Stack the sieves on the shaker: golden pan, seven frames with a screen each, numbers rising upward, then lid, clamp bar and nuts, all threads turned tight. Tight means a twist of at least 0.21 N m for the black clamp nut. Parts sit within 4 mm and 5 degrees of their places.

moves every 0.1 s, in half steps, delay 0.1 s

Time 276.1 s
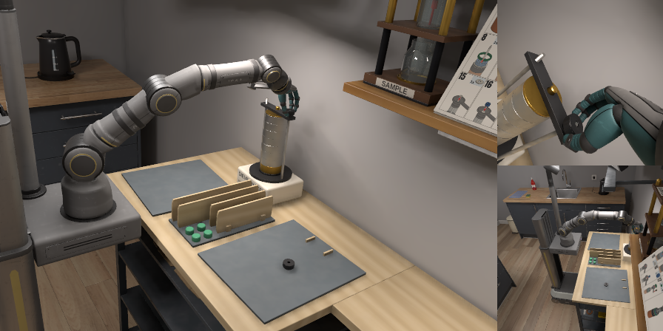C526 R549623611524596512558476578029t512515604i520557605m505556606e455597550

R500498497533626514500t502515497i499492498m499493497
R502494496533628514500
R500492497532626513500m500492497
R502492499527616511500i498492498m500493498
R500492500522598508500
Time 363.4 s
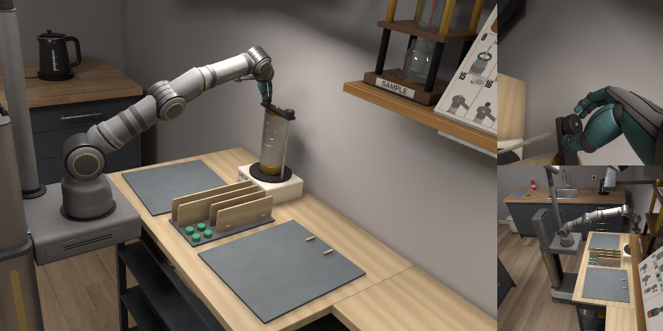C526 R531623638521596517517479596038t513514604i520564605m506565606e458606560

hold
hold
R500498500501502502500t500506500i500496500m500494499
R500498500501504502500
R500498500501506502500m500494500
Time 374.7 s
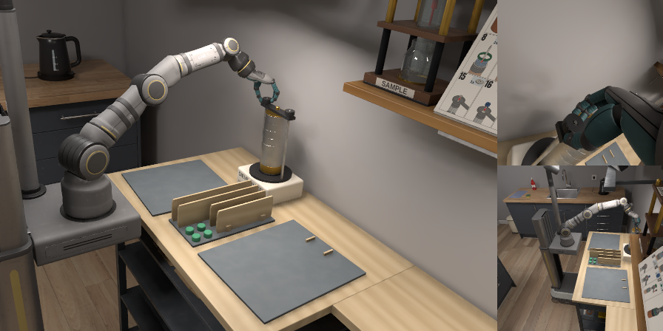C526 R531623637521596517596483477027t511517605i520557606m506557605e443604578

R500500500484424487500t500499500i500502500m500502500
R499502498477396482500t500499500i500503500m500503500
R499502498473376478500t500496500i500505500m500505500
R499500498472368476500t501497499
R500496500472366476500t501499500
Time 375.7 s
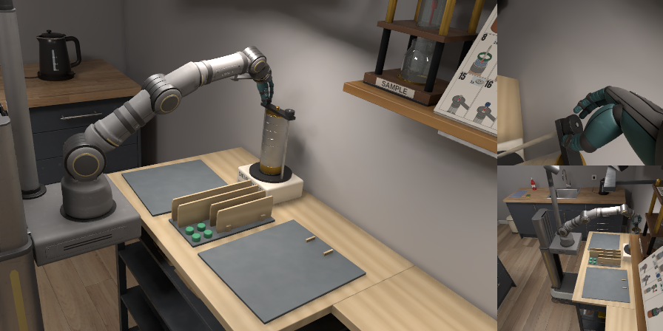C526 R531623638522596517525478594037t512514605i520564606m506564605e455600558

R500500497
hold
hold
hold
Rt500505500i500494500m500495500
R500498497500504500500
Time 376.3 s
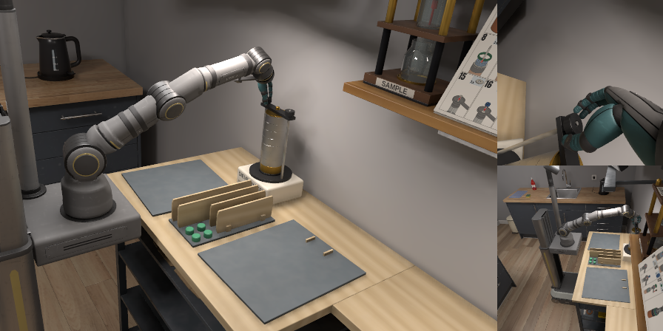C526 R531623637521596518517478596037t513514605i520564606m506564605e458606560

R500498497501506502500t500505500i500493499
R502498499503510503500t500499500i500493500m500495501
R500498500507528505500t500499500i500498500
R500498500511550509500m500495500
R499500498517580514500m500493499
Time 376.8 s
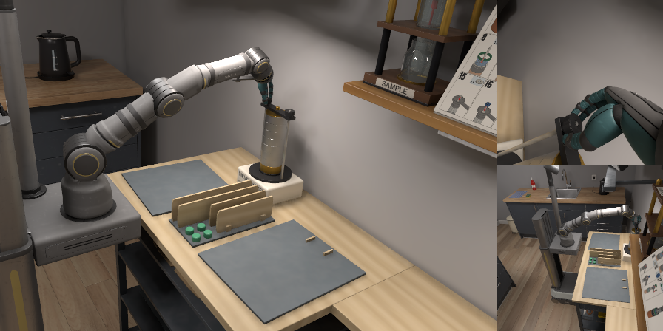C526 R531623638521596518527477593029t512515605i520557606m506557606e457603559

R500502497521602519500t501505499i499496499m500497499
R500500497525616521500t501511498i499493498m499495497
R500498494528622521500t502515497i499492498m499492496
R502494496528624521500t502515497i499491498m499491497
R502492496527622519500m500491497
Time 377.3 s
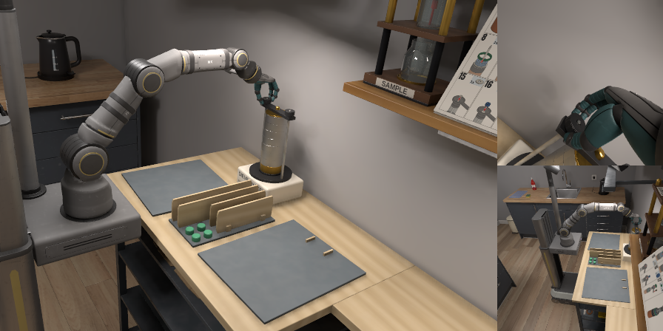C526 R531624638519597517585475546026t512518604i520556606m505557605e443591562

R500492497524612516500t502513497
R499492498519596513500t501511498i498492498m500493498
R499494498514564507500t501510498i498494498m500495498
hold
R496496498
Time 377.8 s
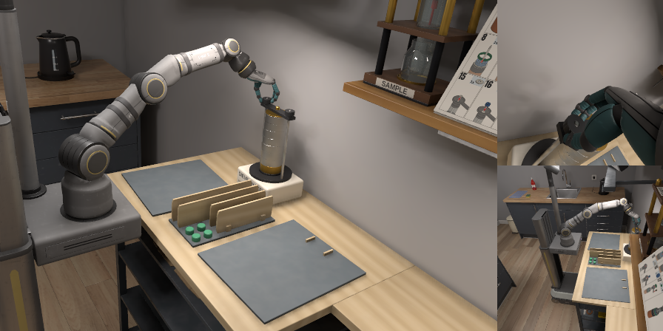C526 R531623637521596517596483478026t511517605i520555606m505555605e442603578

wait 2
Rt503512498i499493498m500494498
Rt501506499i500496499m500497499
R497496497500496500500t500499500i500499500m500499500
R499496498497486497500i500501500m500501500
R499496498493468495500t500498500i499502500m500502500
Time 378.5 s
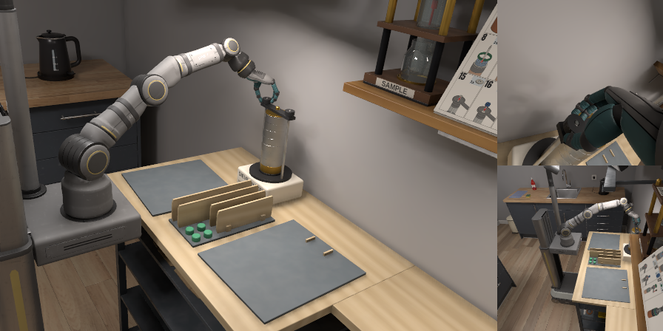C526 R531623637521596518596483476027t511517604i521556606m505557606e443605578

R499498498487442490500t500498500i499502500m500502500
R500500497480410486500t500497500i500503500m500502500
R500502497476384481500t501497500i500507499m500506499
R499502498472370476500t501499500i500506499
R500498500472366474500m500504500
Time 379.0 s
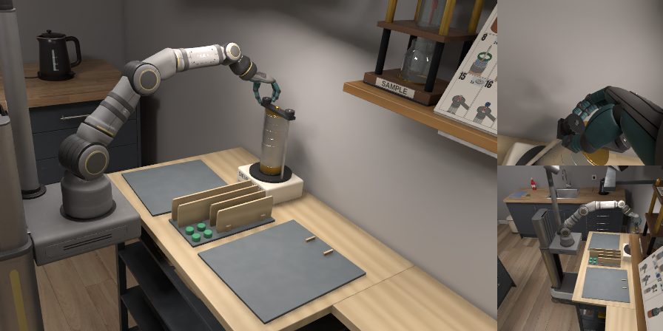C526 R531624637520597517595477522034t511514604i520561606m505561606e439593569

R501494502472366474500t501501500i500501500m500501500
R504492499477376475500
R505492496482394481500
R505496493490424488500
R503500495495458494500
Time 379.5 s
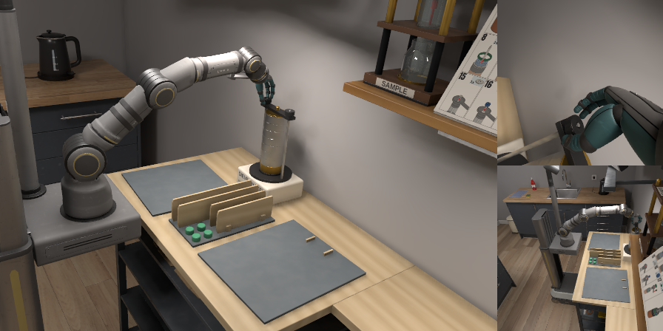C526 R530623638522596516535477591038t513514604i520564605m505564605e453599558

R502502496
hold
hold
hold
Rt500503500i500498500m500498500
R500498497500504500500t500505500i500495500m500495500
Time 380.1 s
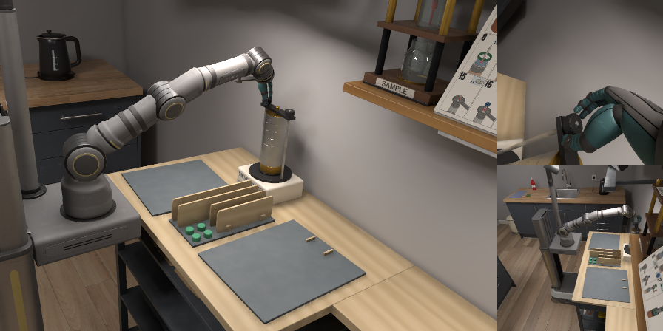C526 R531623637521596518517478596038t513514604i520564605m505564605e458606560

R500498497501506502500t500505500
R500498497503512503500t500505500i500496500m500495500
R500498500505528506500t500499500i500496500m500495500
R498498501511550509500i500501500m500495500
R498500501517578514500t500504499i500499500m500500499
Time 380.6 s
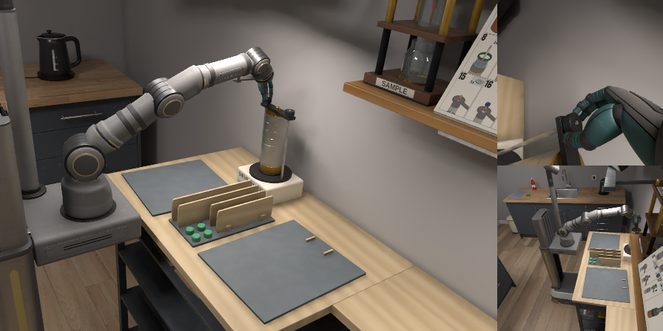C526 R531623637521596518524478594029t513517605i520559605m505558605e456602559

R499500498523602518500t501511498i500497499m500499499
R500500497525616521500t502517497i499494499m500496498e422452535
R502496496528622521500m500494498
R503494497528624521500i499494499m500492498
R504494499527622519500t503513497
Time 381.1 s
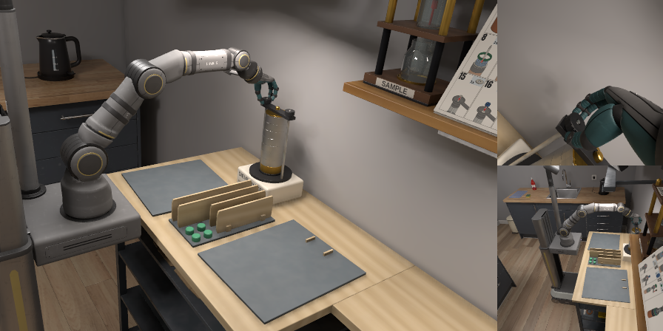C526 R530624637519597517580475554026t511520604i520558605m505559605e443591562

R503494500524612516500
R502494499520596512500
R500494500514564507500
hold
R499496498
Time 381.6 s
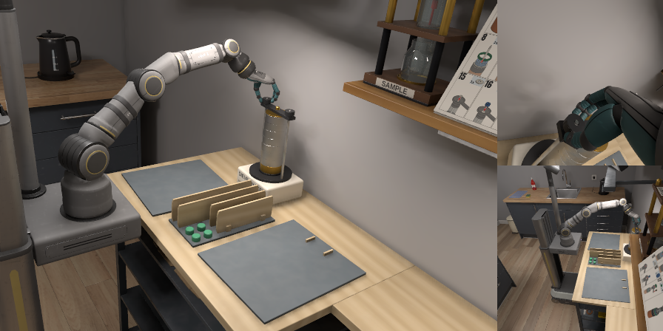C526 R531623637521596518597483481026t512519604i520557605m505557605e442602577

R499496498500504500500
hold
Rt504515496m499495498
hold
hold
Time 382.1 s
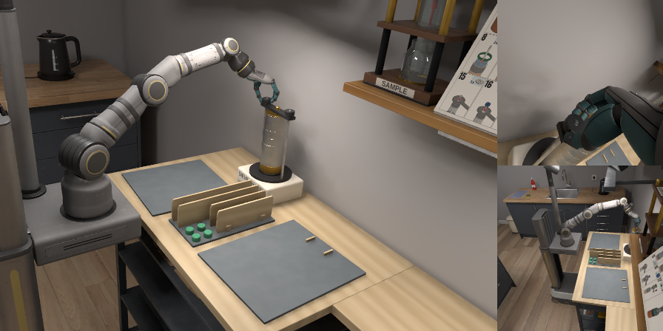C526 R531623637521596518596483476026t512519604i520557605m505557605e443605578

Rt504510498i499497499m500496499
Rt503507499m500497499
R500496497500498500500t501502500i500499500m500499500
R502498499499494498500t499500500i501500500m500501500
R502498499495478497500t499499500i500501500m500501500
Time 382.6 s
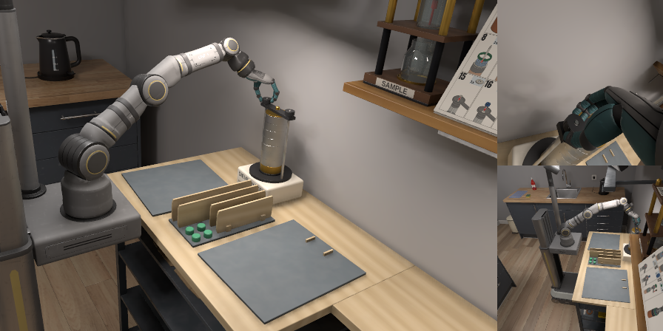C526 R531623637521596518596483476027t513519605i520558605m504558605e443604578

R502498499491458492500t499499500i500502500m500502500
R500500497484424487500t500498500i500503500m500502500
R500502497477396482500t500496500i500504500m500504500
R500502497473376478500t500496499
R499500498472368476500t500498500i500503500
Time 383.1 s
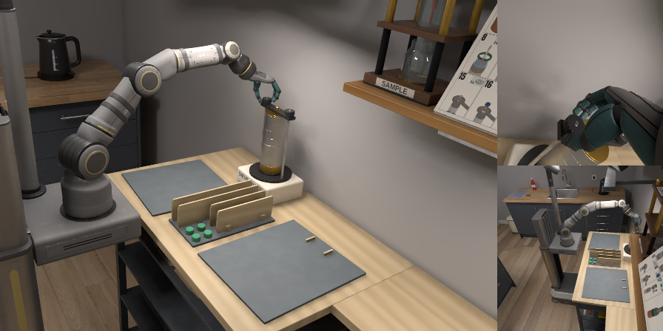C526 R531623637520596517597477513033t512515605i520561605m504561605e439594570

R500498500472366474500t501500500
R502494499474368475500m501501500
R504492499479384478500t500501500
R505492496484408484500t500501500
R503496495492442491500
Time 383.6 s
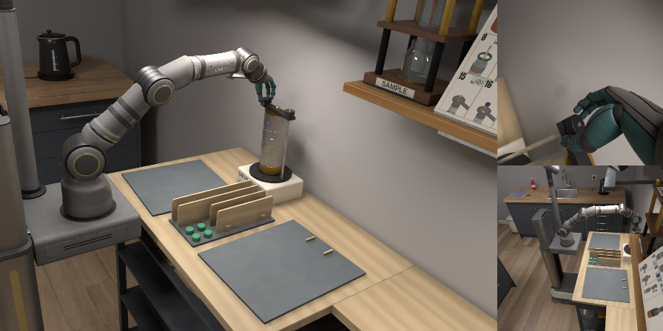C526 R530623638521596516542476588038t513514605i520564605m505564605e452597557

hold
R502500496499490498500
R500500497
hold
hold
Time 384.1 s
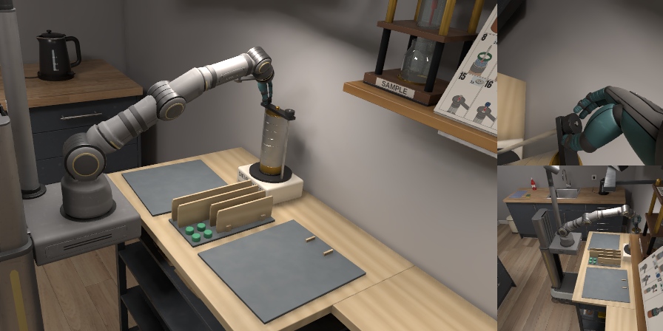C526 R531623637521596518517479596037t513514605i520564605m505564605e458606560

hold
R502500499501502502500t500505500i500495500m500495500
R502500499501504502500
R502500499501506502500t500505500i500495500m500495500
R500498500501510502500t500499500i500494500m500495500
R500498500507528505500t500499500i500494500m500495500
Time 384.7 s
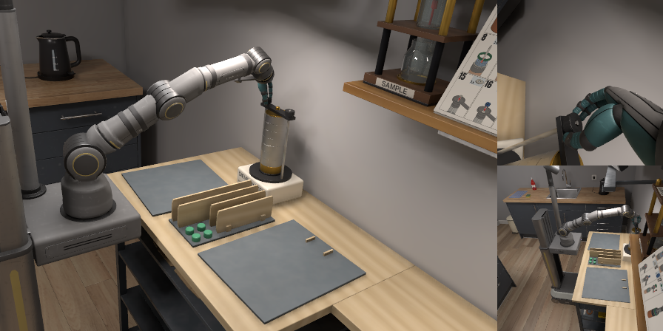C526 R531623637521596518519478596029t513517605i520559605m505559605e458605560

R500498500511550509500t500502500i500499500m500499500
R499500498517578514500t501509499i499499499m500499499
R500502497521602519500t502515497i499497498m500497498
R500500497525616521500t503516496i499494498m500494497
R500498497528622521500
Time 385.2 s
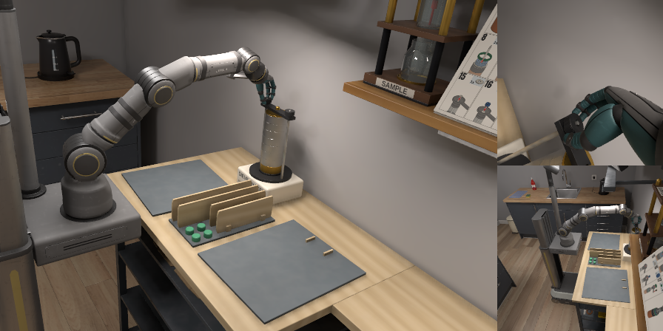C526 R531623637520597517556475579027t511518605i520557605m505558605e449594558

R502496499530624520500i499492498
R500494500528622518500
R501494502524612516500t503512497
R501494502519596513500
R498494501514564507500
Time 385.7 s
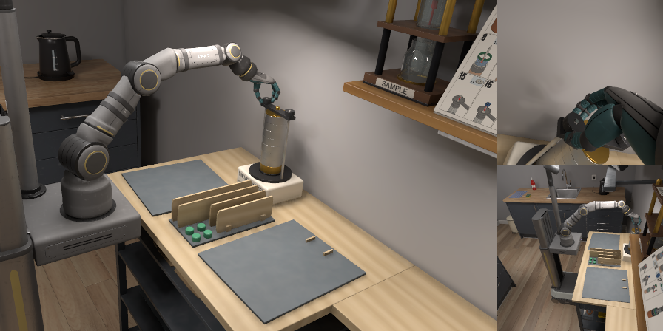C526 R531624637519596518598480504026t512519604i520557605m506557604e439595572

Rt504515497i499494499m499496499
hold
hold
hold
R500498500500498500500t504511498i499495499m500497499
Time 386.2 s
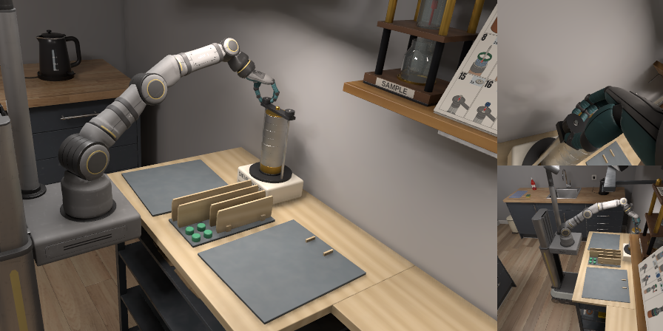C526 R531623637521596518596483476026t511519604i520557605m505556604e442604578

R500496500498494501500t501504500i500498500m500499500
R500496500495478497500t500499500i500501500m500501500
R500498500491458492500t500499500i500501500m500501500
R500500500484424487500t500498500i500502500m500502500
R499502498477396482500t500498500i500503500m500502500
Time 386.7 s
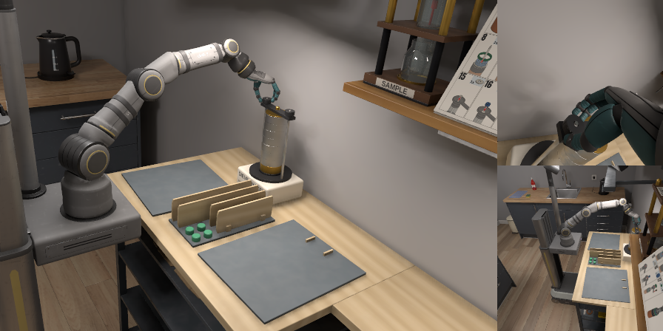C526 R531623637521596517598480491029t511516604i520558606m505558605e441600576

R500502497473376478500t500496500i500504500m500504500
R499500498472368476500
R500496500471366475500t501499500i500504500m500503500
R503494500474368475500t501501500i500502500
R504492499479384478500t502501500m501502500
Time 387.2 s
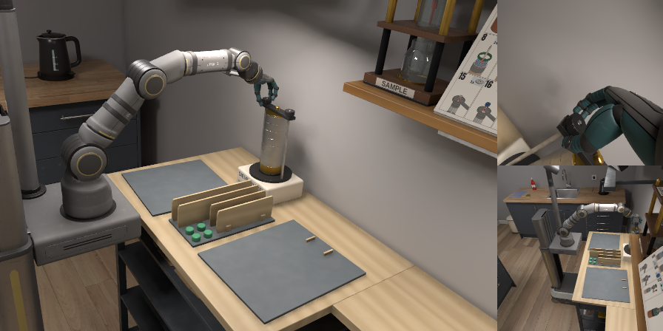C526 R530624638520597515564475572037t511513604i520564606m505563605e445592560

R505494496486408483500
R503496495492442491500
Rt500501500
hold
R500500497
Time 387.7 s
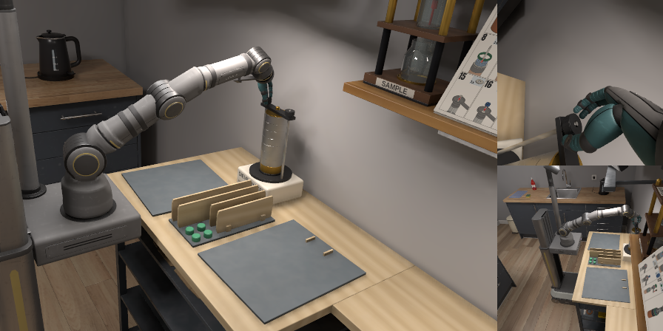C526 R531623638521596518518478596037t513514604i520564606m506564605e458605560

hold
hold
Rt500505500i500493499m500496500
R500500497501504502500
R499500498501506502500t500505500i500494500m500495500
R499500498501510502500t500499500i500496500m500496500
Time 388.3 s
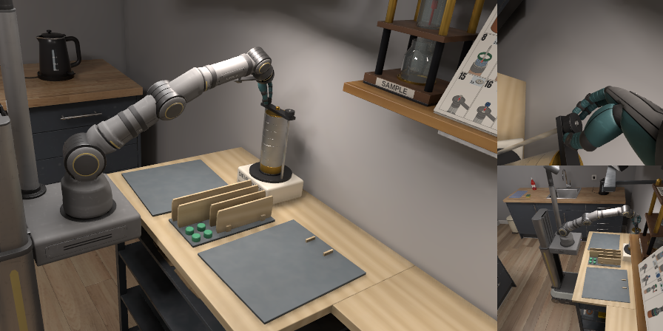C526 R531623637521596518518478596030t512517605i520559605m506561605e458605560

R500500500505528506500i500501500m500496500
R500500500511550509500t501501500i499499500m500501500
R500500497517580514500t502510498i499496499m500499499
R500500497523602518500t502517496i499492498m499495498
R500498497525616521500t502518496i499491498m499492498
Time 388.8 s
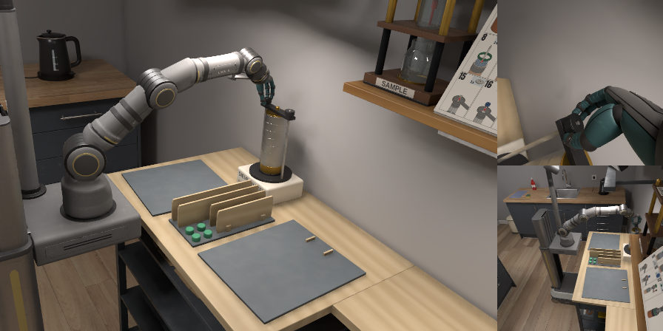C526 R531624637520596517549475584027t512518604i520557605m506559605e452597557

R502496499528622521500t502517496i499490497m499491497
R503494497528624521500t503517496m500491497
R503494497528622518500t504517496i498489497
R502494499524612516500
R502494499520596512500
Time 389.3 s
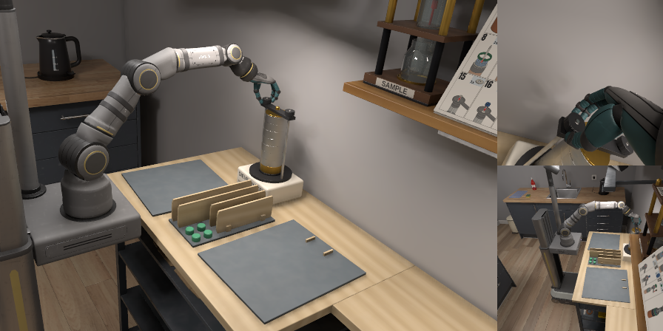C526 R531624637519597518597479512025t511520604i521557605m505557604e439593569

R500494500514564507500
R499496498
hold
hold
hold
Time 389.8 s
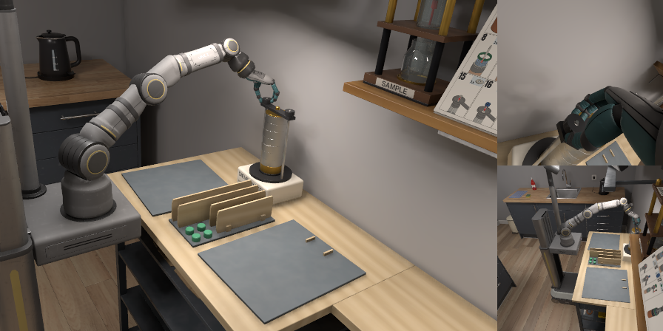C526 R531624637521596517596483476025t510519604i521556605m505557604e442604578

hold
Rt505519495m500494498
R499494498
hold
R499492498
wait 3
R497494497500498500500t503510498i499495499m500497499
R497494497500494500500t499500500i501500500m500499500
R499494498496478495500t500499500i500501500m500501500
R499496498491458492500t500498500i500501500m500501500
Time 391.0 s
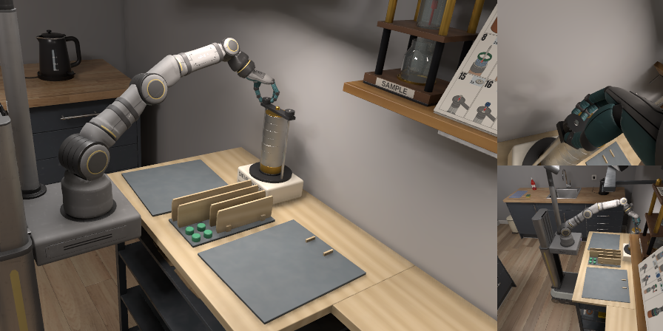C526 R531623637521596518596483477026t511519604i521557606m505558605e442604578

R500498497483424486500t500498500i499502500m500502500
R500502497477394482500t500497500i500503500m500502500
R500504497472376479500t501496500i499506500m500505500
R499502498472368476500t501498500m500504500
R500498500471366475500
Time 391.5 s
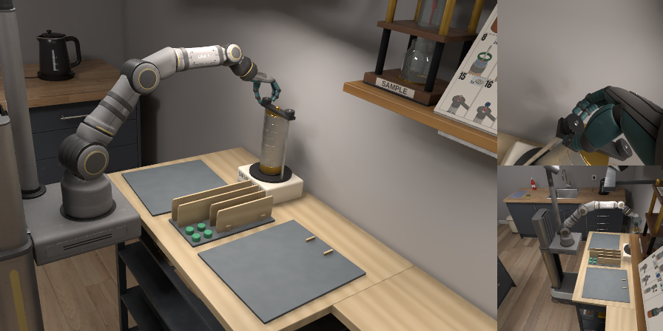C526 R531623637520597517592476532034t511515605i521561606m505561605e439592567

R503494500474368475500
R504492499479384478500t501501500
R505494496486406483500
R502498493492442491500
R502500493496470495500
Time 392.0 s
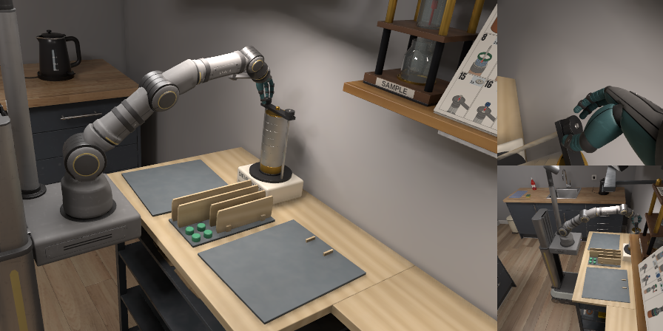C526 R530623638522596517529477593038t512514605i520565606m505564605e455600559

hold
hold
hold
hold
hold
hold
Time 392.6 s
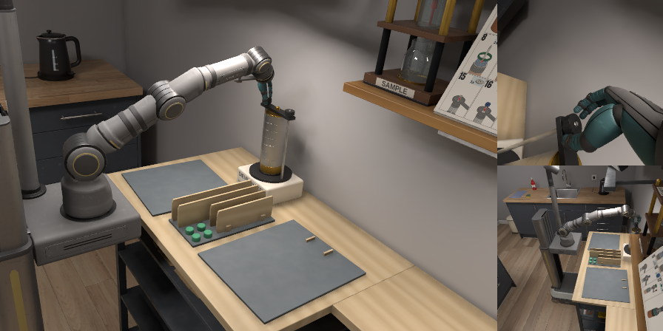C526 R531623637521596518516479596037t513515605i520565606m505564605e458605560

R502502499
hold
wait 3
R500500500501502502500t500505500i500493499m500496500
R500500500501504502500
R500500500501506502500t500505500i500494500m500496500
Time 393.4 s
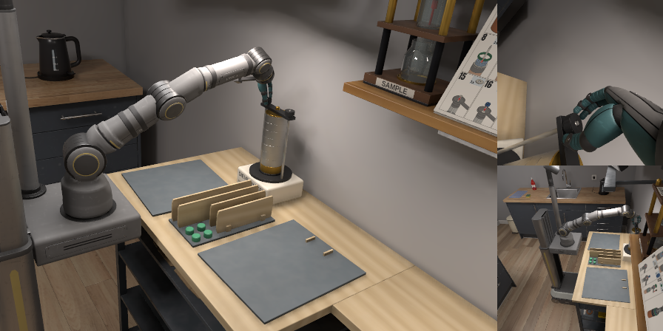C526 R531623637521596518517478596032t513517605i520561605m505562605e458605560

R500500500501512502500t500499500i500496500m500496500
R501498502507528505500t500499500i500501500m500496500
R500500500511550509500m500495500
R502500499517580514500t501509498i500496499m500499499
R499502498521602519500t502517496i499492498m500497498
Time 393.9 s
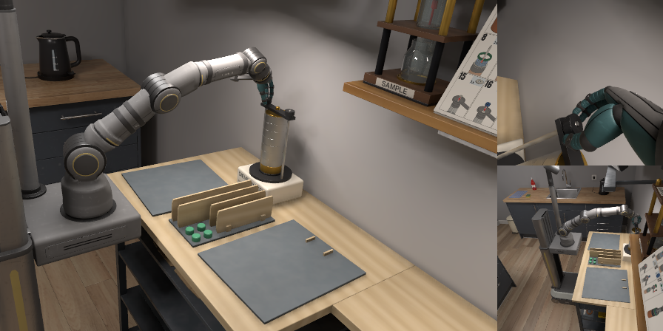C526 R531623638521596517536476590030t512516605i520559605m505557605e455600558

R500500497525618521500t503521495i499490498m500494497
R500496497528624521500m500492497
R502494499530626520500t506518495
R502494499528624518500i498489497
R503494500524614516500t506517496
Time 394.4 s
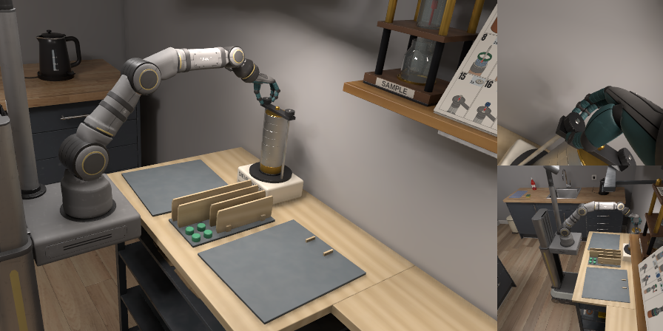C526 R531624637519597517593477529025t510520604i521558605m505558605e440591566

R501494502522596513500
R500494500514564507500
R498496501508534504500t507520495i498491498
hold
hold
